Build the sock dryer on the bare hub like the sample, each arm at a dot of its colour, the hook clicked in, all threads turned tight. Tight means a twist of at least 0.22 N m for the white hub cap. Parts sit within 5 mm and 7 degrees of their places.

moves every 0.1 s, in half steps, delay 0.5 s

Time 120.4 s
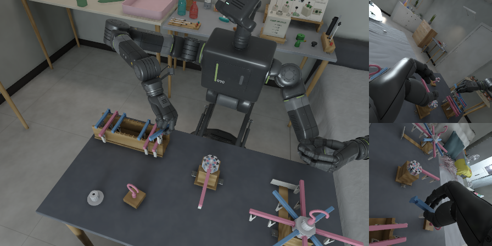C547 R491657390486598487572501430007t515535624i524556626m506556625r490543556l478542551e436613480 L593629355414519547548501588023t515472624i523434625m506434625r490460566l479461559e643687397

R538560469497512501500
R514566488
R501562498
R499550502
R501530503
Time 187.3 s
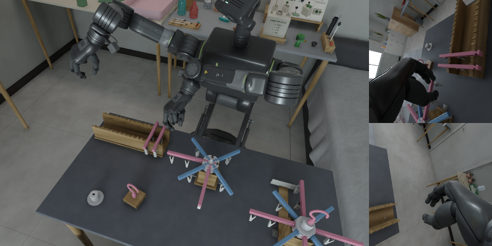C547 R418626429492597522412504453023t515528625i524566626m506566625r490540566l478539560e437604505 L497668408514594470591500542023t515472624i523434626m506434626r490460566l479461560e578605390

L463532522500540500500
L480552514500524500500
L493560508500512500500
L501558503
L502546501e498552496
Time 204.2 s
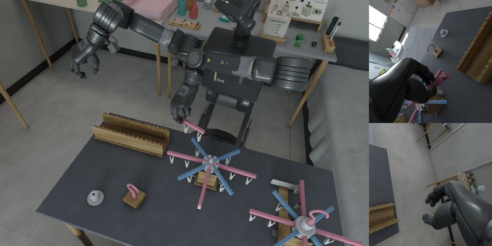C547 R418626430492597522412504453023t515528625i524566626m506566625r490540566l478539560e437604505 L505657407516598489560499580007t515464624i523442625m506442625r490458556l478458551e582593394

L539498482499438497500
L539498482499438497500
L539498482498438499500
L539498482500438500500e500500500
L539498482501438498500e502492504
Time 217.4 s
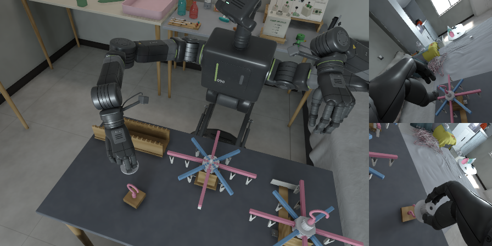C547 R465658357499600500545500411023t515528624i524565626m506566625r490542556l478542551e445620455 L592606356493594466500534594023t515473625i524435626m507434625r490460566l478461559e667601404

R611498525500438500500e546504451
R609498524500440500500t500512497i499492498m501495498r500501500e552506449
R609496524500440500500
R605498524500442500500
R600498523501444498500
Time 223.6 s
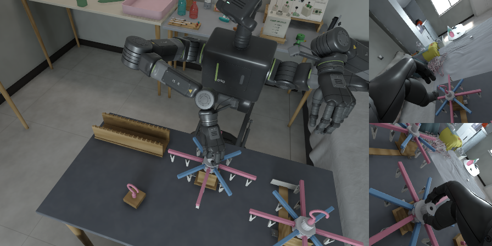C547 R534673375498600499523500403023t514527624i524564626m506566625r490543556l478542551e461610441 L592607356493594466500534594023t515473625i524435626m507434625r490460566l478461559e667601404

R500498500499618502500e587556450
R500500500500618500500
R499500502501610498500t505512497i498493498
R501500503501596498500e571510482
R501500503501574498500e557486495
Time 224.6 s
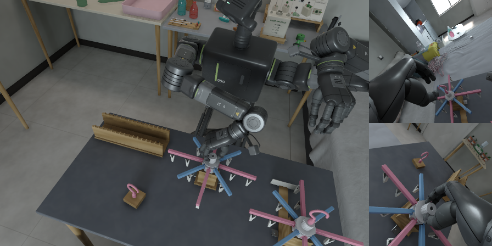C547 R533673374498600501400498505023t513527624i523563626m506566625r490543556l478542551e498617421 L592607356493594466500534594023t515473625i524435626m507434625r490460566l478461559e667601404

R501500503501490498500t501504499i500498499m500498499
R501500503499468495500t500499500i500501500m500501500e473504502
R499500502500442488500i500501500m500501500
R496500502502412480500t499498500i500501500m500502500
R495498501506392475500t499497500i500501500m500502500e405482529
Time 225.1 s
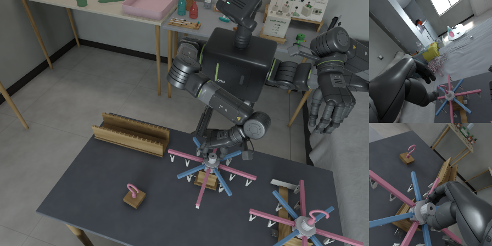C547 R533673374499600502402498522023t514527624i523564626m506566625r490543556l478542551e503615421 L592607356493594466500534594023t515473625i524435626m507434625r490460566l478461559e667601404

R495496501507380476500t500495500i499505500m500505500r500499501l500500501
R496496500510378480500t500495500i500506500r500498504l500498503
R498498499507378488500t501497500m500502500l501498505
R501498498503376495500t501499500r500499507l501499503
R504498500501378498500r500499505l501498503
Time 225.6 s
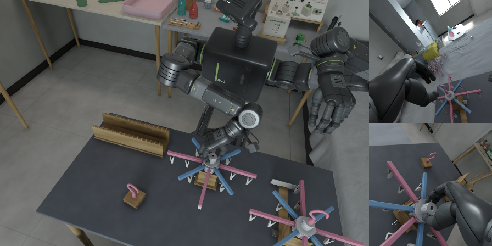C547 R534674374507600504403508477027t514525624i524566626m506569625r490543556l478542551e494614423 L592607356493594466500534594023t515473625i524435626m507434625r490460566l478461559e667601404

R505498503500378500500r500499504l501499503e452530522
R503498502500378500500r500500502l501499504
R502498504500380500500r500500502l500500502
R502498504500382500500l500500502
R501498505500384500500
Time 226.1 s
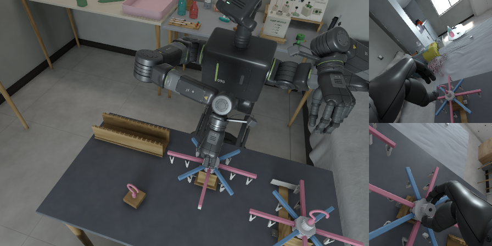C547 R534674374506598519471520406037t515521624i524572626m506573626r490541562l478540555e472616431 L592607356493594466500534594023t515473625i524435626m507434625r490460566l478461559e667601404

R501498505500380500500e518538483
R502498508500376500500
R502498508501374498500e543518472
R499500509501376498500
R499498506498386499500
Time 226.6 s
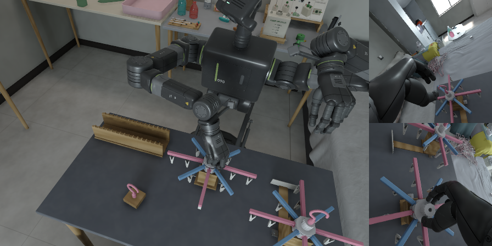C547 R534673374486598516564521426037t515521624i524573626m506572625r490540566l478539559e464625434 L592607356493594466500534594023t515473625i524435626m507434625r490460566l478461559e667601404

R499498506498400499500e554502472
R497498505500424500500
R495496504500448500500
R498498503500472500500
hold
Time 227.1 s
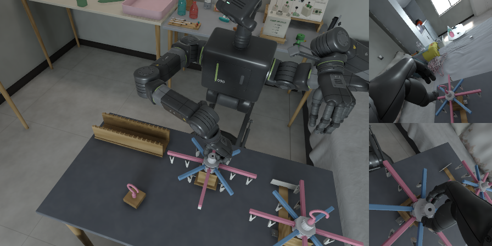C547 R534674375480598497597520517037t515521624i524573626m506572625r490540566l478539560e471632428 L592607356493594466500534594023t515473625i524435626m507434625r490460566l478461559e667601404

hold
hold
Rt500504500i500494500m500495500
R498498503500502500500t500505500i500493500
R499498502500508500500m500495500
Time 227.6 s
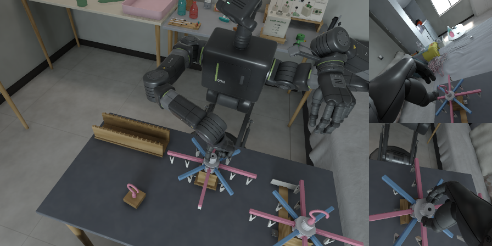C547 R534674375484598488577520561037t515521624i524573626m506572625r490540566l478539560e480632424 L592607356493594466500534594023t515473625i524435626m507434625r490460566l478461559e667601404

R499498502500518500500t500499500m500499500
R500498500500542500500t501507499i499495499m500497499r500500499l500500499
R500498500499568502500t502517496i499491497m500493497r500500497l501500497e465496516
R500498500497592501500t502516496
R501496498497610501500t502511497i499493497m500497498r500500497l501501497
R499496497498620499500t503512497i498492498m500496499r500500497l501501497e444478534
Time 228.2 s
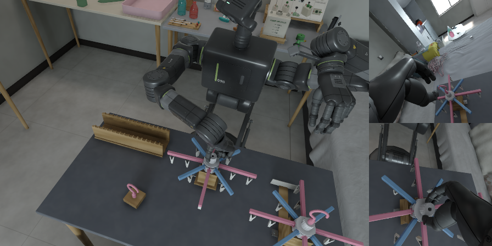C547 R534674375484598489579520558028t515524624i524567626m506567626r490540566l478539560e480633424 L592607356493594466500534594023t515473625i524435626m507434625r490460566l478461559e667601404

R499496497499620497500t503514496i498491497m500495498
R498496499498618499500t503516495r500500497l500500498
R498496499498618499500t503517495i498489497m500493498l500500498e483452520
R498496499498616499500r500501497l500500498
R497496498498616499500t504519495i498488497m500492498l500501498
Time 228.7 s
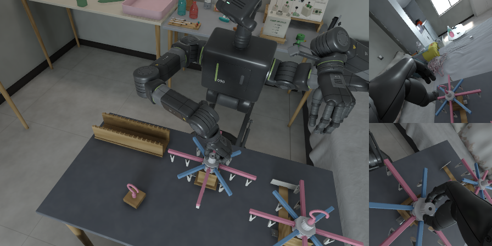C547 R534674375479598501598521494023t514527624i524565625m506565624r490540562l479540556e471632428 L592607356493594466500534594023t515473625i524435626m507434625r490460566l478461559e667601404

R496498500498618499500t505520494m500492497r500501498e524452496
R496498500500622500500t505521494i498488496m500492497r500501499l500501499
R495496501500622500500t505519495i498489497m500493497r500501499l500501499
R496496502500622500500t505517496i499490497m500494498e559470475
R495498504500622500500t505515496i499492498m500495498r499501499
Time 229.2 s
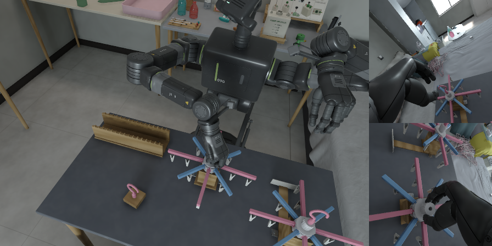C547 R534674375489598517549521415023t513527624i524565625m506564624r490540558l479540553e464622434 L592606356493594466500534594023t515473625i524435626m507434625r490460566l478461559e668601405

R497498505500622500500t505513497i499493498m500496499r499501499e569484471
R496498507499622502500t505511498i498494498m500497499
R496498507501622503500t505510498e568500473
R499498506502612501500t504509498m500498499r500501500e553522474
R499498506502600501500
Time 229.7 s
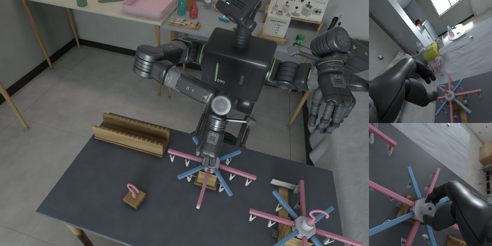C547 R533674374509598518454520413023t513527624i524564625m506564625r490542557l478542551e472612432 L592607356493594466500534594023t515473625i524435626m507434625r490460566l478461559e667601404

R499500506502576501500t504510498m500497499
R499498506502554501500t504513497i499493498m500496499
R500498504501532498500t505515496i499491498m500495498
R500498504
hold
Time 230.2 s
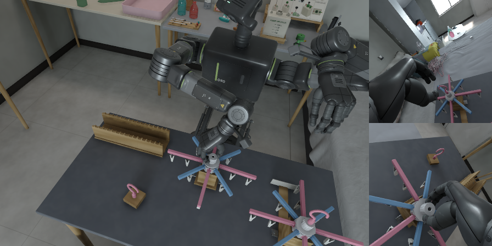C547 R533674375519598502402519489024t514526624i524565625m506564625r490543556l478542551e487611426 L592606356493594466500534594023t515473625i524435626m507434625r490460566l478461559e667601405

Rt503512498i499492498m500496499
Rt503508498i499494498m500498499
R499498502500498500500t502505499i499496499m500499500
R499498502500496500500t500501500i500499500
R499498502500484500500t500499500i500501500m500501500
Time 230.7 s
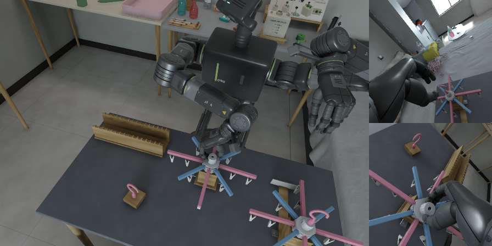C547 R533674375519598495404520522023t515527624i524565626m506564624r490543556l478542551e491615423 L592607356493594466500534594023t515473625i524435626m507434625r490460566l478461559e667601404

R500498500500460500500t500499500i500501500m500501500
R500498500500432500500t500498500i500502500m500502500
R499498497500404500500t500498500i500503500m500503500
R499498497500388500500t500496500i500506500m500505500r500499502l500499502
R501498498500378500500t500497500m500506500r500497504l500499503e441496525
R503498499500376500500t500499500m500504500r500498506l501498506
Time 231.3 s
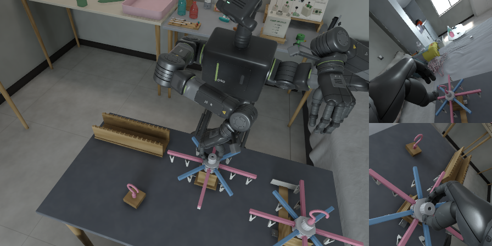C547 R533674375519598496404519518025t515525624i524566626m506565625r490543556l478542551e490615423 L592607356493594466500534594023t515473625i524435626m507434625r490460566l478461559e667601404

R503496499500376500500m500501500r500499505l500499504
R503498502501376498500i499500499r500500504l500500503e440520527
R503498502500378500500l500500502
R503498502500378500500r500500502
R503498502500378500500r500500502
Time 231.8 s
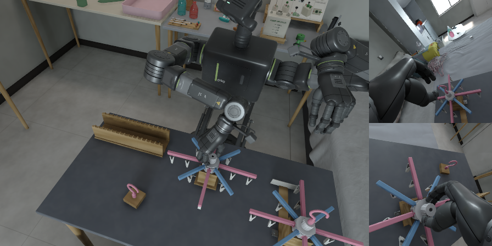C547 R533674374516598511419520444035t515521624i524572626m506571625r490542558l478541553e480614427 L592607356493594466500534594023t515473625i524435626m507434625r490460566l478461559e667601404

R502498504501382498500l501500501e477540507
R501498505501384498500
R503498507500382500500
R503498507500378500500l500499501
R502498508500376500500
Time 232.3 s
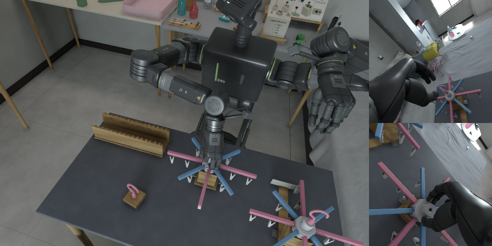C547 R534674374498598520508520402036t515521624i523573625m506572625r490540564l478540558e467619433 L592607356493594466500534594023t515473625i524435626m507434625r490460566l478461559e667601404

R499498506498378499500e544526470
R498498508498378499500
R499498506501390498500
R499498506500406500500
R497498505500432500500e539494482
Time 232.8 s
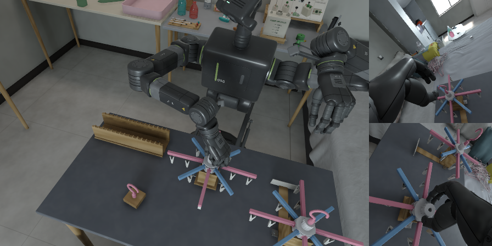C547 R534674375481598510586521454036t515521624i523573625m506572625r490540566l479539559e466629432 L592607356493594466500534594023t515473625i524435626m507434625r490460566l478461559e668601405

R497498505500454500500
R496498502500478500500
hold
hold
Ri500501500
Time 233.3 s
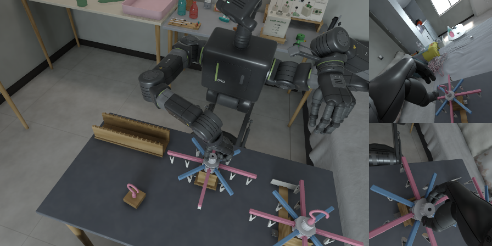C547 R534674375482598492588520544036t515521624i523573625m506572625r490540566l478539560e477634425 L592607356493594466500534594023t515473625i524435626m507434625r490460566l478461559e667601405

Rt500505500i500496500m500496500
R501498503499502502500
R501498503500508500500m500496500
R501496503500518500500t500499500i500496500m500496500
R499498502500542500500i500496500
R500498500499568502500t500503499i500501500m500499500
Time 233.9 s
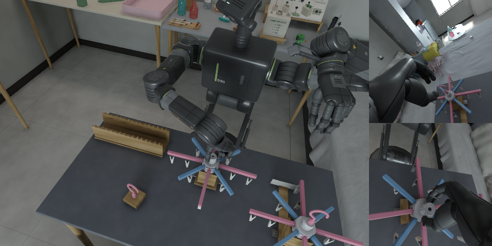C547 R534674375484598488577520561036t515522624i523573625m506572625r490540566l478539560e480633424 L592607356493594466500534594023t515473625i524435626m507434625r490460566l478461559e667601404

R498498499498594499500t501512497i500498499m500497498r500500499l501501498e447496526
R499498497498610499500t502521494i499493498m500493497r500500497
R499498497498618499500t503528491i499488496m500489495l501500497
R501498498498620499500t504524492i498487496r500500497l501500497e456470530
R498496499498618499500t505524492i498487496m499489496r500500497
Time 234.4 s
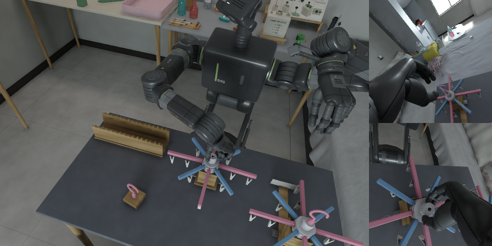C547 R534674375481598492587520545028t515523624i523567625m506566625r490540566l478539560e479633424 L592607356493594466500534594023t515473625i524435626m507434625r490460566l478461559e667601404

R498496499498616499500t506524492l500500498
R498498499500616500500r500500497l500500498
R498498499500616500500t506523493i498488497m500491497l500500498e513450501
R497498501500618500500t506522493i499490497m500493497r500501497l500501498
R497498501497620501500t506520494i499491498m500494498l500501498
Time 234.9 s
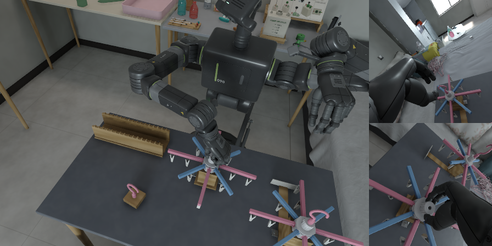C547 R534674374481598509587521456021t512529623i524567624m507564624r490540562l479539556e466630432 L592607356493594466500534594023t515473625i524435626m507434625r490460566l478461559e667601404

R496498500499622502500t506517495i499492498m500495498r500501498e549460481
R495498501499622502500t506516496r500501498l500501499
R496500502499622502500t506514496i498493498m500496499l500501499
R495500504499624502500r500501499e567488470
R497500505500624500500r499502499
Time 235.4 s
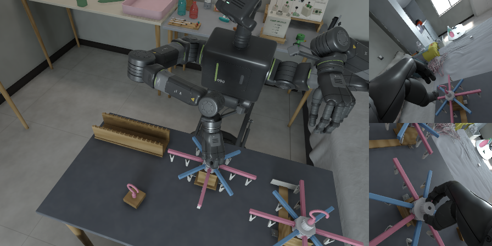C547 R533674375497598520513521403021t513528624i524566625m506563624r490541558l479540553e465619434 L592607356493594466500534594023t515473625i524435626m507434625r490460566l478461559e667601404

R497500505500622500500t505517495i499491498m500495498
R497500505502612501500t505520494i499490497m500493497
R497500505501600503500
R497500505502576501500
R498498503502556501500
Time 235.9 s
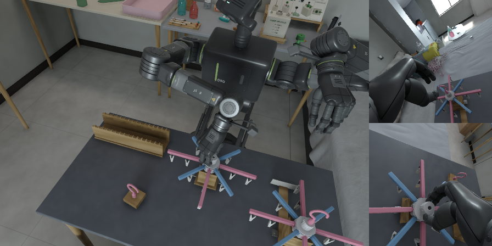C547 R533674375516598512424520439022t514528624i523567625m506564624r490542556l478541551e478613429 L592607356493594466500534594023t515473625i524435626m507434625r490460566l478461559e667601404

R496498502502532501500
hold
hold
R499498502500500500500
hold
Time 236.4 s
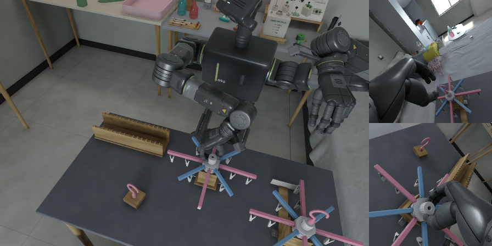C547 R533674375519598497403520513022t514528624i523566625m505564624r489543556l478542551e489615424 L592607356493594466500534594023t515473625i524435626m507434625r490460566l478461559e667601404

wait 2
Rt506519494m500494498
R497498501501496498500t503509498i499495499m500497499
R497498501501490498500t500499500i500501500m500500499
R497498501501468498500m500501500
R498500499502440501500t500499500i500502500m500502500
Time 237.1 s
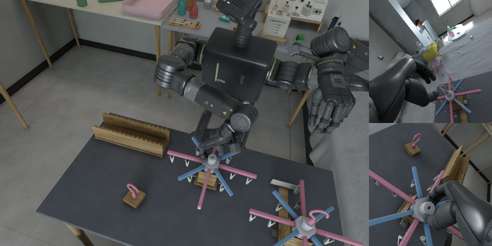C547 R533674375518598495404519522022t513528624i523566625m505564624r489543556l478542551e491616423 L592607356493594466500534594023t515473625i524435626m507434625r490460566l478461559e667601404

R499498497502410501500t500499500i500502500m500502500
R499498497500390500500t500497500i500503500m500503500e455484520
R501496498500380500500t500497500i500502500m500503500
R500496500500378500500
R503498499501376498500i500499500m500501500
R502498501501376498500t501499500i500501500m500502500r500498504l500499503e440518527
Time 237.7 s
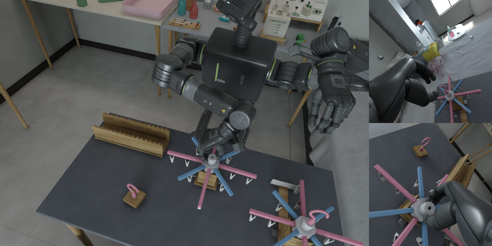C547 R533674375520598500402520502026t514526624i523568625m505565624r489543556l478542551e488616424 L592607356493594466500534594023t515473625i524435626m507434625r490460566l478461559e667601404

R503498502500376500500l500499504
R505498503500376500500m501502501r500499503l500499502
R505500503500380500500r500500502l500500502e463536515
R503498502501382498500r500500502
R502496504501382498500
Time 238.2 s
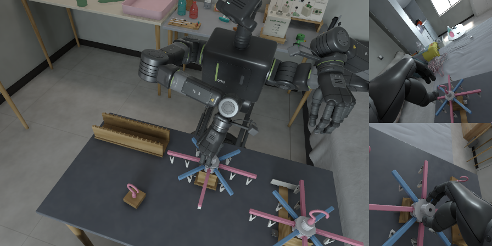C547 R533674374511598517444520420033t513522624i523571625m505569624r489543556l478542551e475615429 L592607356493594466500534594023t515473625i524435626m507434625r490460566l478461559e667601404

R501498505500382500500r500500502l501500502
R503498507498380499500r500500502
R502500508498378499500m500501500r500500502e528536477
R500498507501378498500r500500502l500500502
R498498508500376500500r500500502
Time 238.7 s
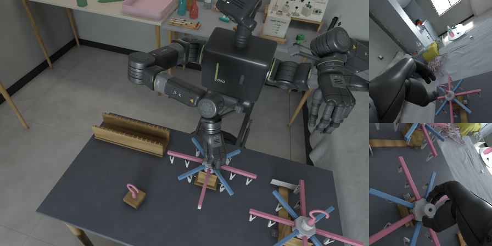C547 R534674374491598519540521411035t514522624i523572625m506572625r490542561l478540555e464622434 L592607356493594467500534594023t515473625i524435626m507434625r490460566l478461559e667601404

R499498506500386500500e560512466
R499498506500400500500r500499501l501499501
R499496506500424500500
R497498505500446500500r500499501
R496500502500472500500
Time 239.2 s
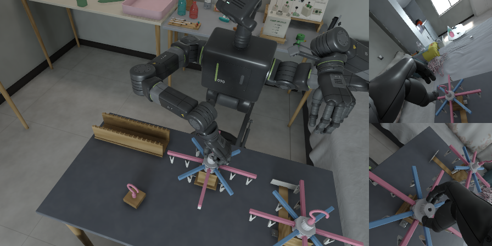C547 R534674375480598503597521486036t514522624i523572625m506572625r490541563l478540557e468632430 L592607356493594466500534594023t515473625i524435626m507434625r490460566l478461559e667601405

R499498502500488500500
hold
hold
R498498503
hold
